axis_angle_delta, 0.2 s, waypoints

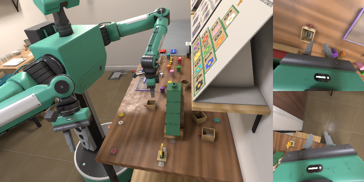R 408 -428 246, 24 -35 -91, -84 -55 -1, 40. L 451 108 72, 1 0 -100, -32 95 0, 39. Base. Camera 781 -629 697, -41 69 -59, 90 41 -14

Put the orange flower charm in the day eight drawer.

right position: 0.0 0.0 0.0; rotation: -0.63 0.14 0.76 0.6
left position: -0.4 5.9 0.9; rotation: 0.01 0.01 1.00 6.0
base: 0.0 0.0 0.0
